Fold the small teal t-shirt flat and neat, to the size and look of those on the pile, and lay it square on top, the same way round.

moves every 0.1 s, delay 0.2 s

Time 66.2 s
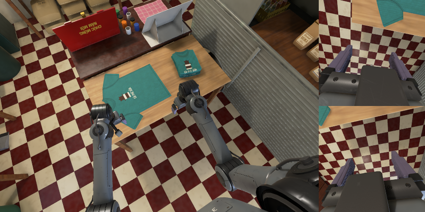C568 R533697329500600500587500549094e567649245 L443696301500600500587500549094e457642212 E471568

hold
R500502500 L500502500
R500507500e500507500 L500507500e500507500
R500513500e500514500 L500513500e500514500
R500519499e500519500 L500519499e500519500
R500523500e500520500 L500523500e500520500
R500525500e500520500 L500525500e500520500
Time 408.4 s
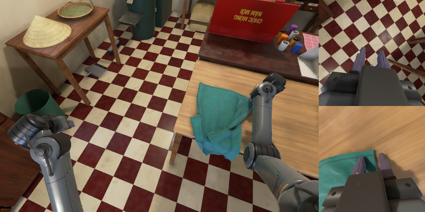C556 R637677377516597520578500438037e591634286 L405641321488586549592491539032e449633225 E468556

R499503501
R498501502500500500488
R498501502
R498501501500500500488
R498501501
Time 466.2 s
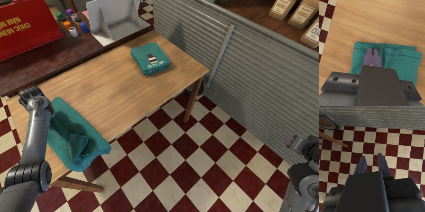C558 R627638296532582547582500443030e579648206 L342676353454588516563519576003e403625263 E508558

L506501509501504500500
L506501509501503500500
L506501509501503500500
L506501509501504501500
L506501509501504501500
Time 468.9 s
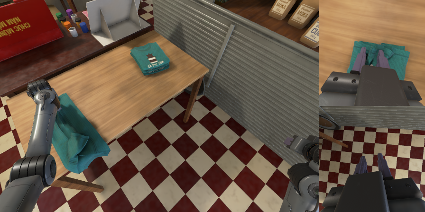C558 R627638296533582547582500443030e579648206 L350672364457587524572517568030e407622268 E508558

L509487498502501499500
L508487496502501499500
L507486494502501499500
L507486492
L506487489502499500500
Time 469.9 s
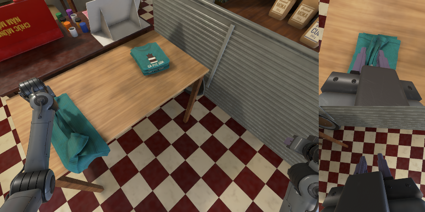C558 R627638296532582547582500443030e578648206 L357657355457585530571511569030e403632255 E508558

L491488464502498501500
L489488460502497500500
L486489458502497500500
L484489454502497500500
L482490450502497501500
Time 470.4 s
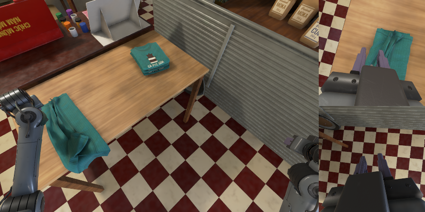C558 R627638296532582547582500443030e578648206 L352650335455583532568508573030e397637237 E508558

L481491449502498501500
L482491450502498500500
L484493456502498500500
L485495463501498501500
L488496472
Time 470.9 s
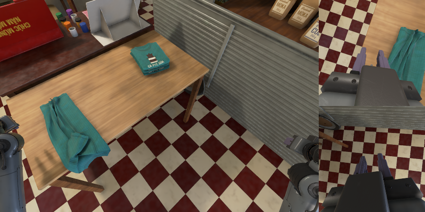C558 R627638296532582547582500443030e578648206 L342645308453581534565505576030e401643219 E508558

L492497481500499500500
L496499491
hold
hold
hold
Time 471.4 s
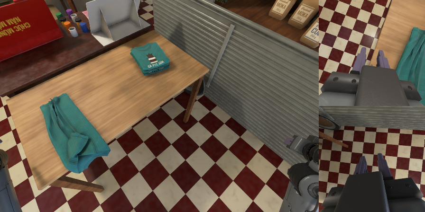C558 R627638296532582547582500443030e579648206 L338643296452581534563505577030e404645215 E508558

L500501507
L501502515500500499497
L502503525500501499500
L503505532499502499500
L504508540499503498500
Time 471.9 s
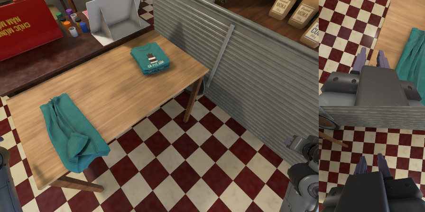C558 R627638296533582547582500443030e579648206 L338644301453581534563505577030e402644219 E508558

L505510545499503498500
L505510546500503498494
L504511544500504498490
L505513542499504497500
L504513539499503497497
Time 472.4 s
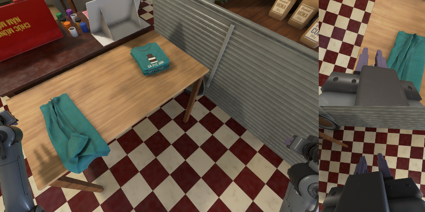C558 R627638296533582547582500443030e579648206 L340649324457584535568504574017e403640238 E508558

L503514536500503498500
L503515532500504498496
L504515528499504498500
L503516525499503498500
L502516522499503498500
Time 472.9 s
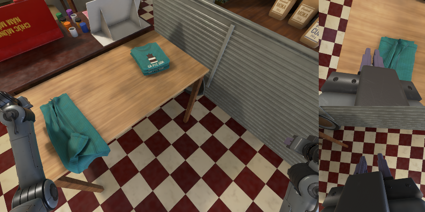C558 R627638296533582547582500443030e579648206 L342657344464586536573502569010e407634254 E508558

L501516518499503497500
L501517514500503498500
L501517511500502499503
L501518509500501500503e504494510
L499518508500500500503
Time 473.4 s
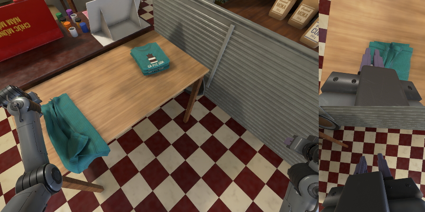C558 R627638296532582547582500443030e579648206 L343666355470588536576500565010e409629262 E508558

L500517506500500500503
L500514503500500500495
L500511501
L500507500
L499503499
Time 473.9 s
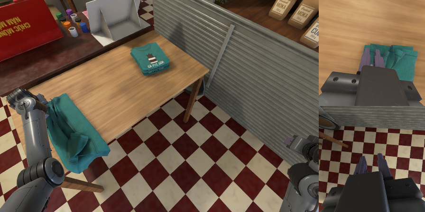C558 R627638296533582547582500443030e579648206 L343675358470588536577500564013e410627265 E508558

L497502497
L495501495
L493501494
L493501494
L493501494
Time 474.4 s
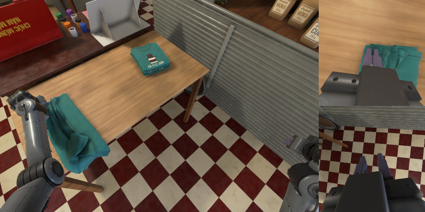C558 R627638296532582547582500443030e579648206 L341676357470588536577500564005e410627264 E508558

L493501493
L493501493
L493501494
L493501494
L494501495
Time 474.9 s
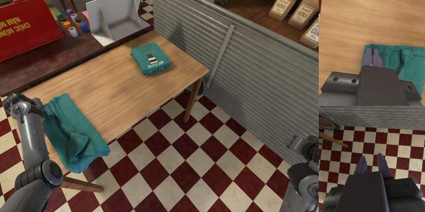C558 R627638296532582547582500443030e579648206 L338676354470588536577500564005e409628263 E508558

L496501496
L498498497
L499495498
L500490497501500501500
L500486495
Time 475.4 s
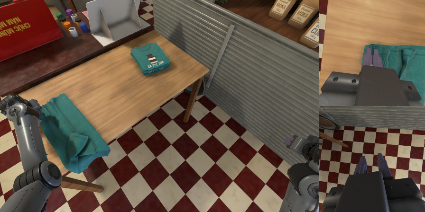C558 R627638296532582547582500443030e579648206 L336675352470588536577500564005e408628262 E508558

L501483492501500501500
L501482491501500501500
L501490494501500501500
L501497499
hold
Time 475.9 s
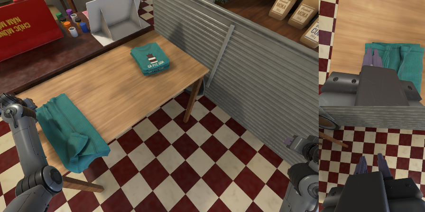C558 R627638296532582547582500443030e579648206 L336667348468587538577500564005e409632258 E508558

hold
hold
hold
hold
R499500501500499499500 L501498499500501500500
R497500502 L503495497500502500503
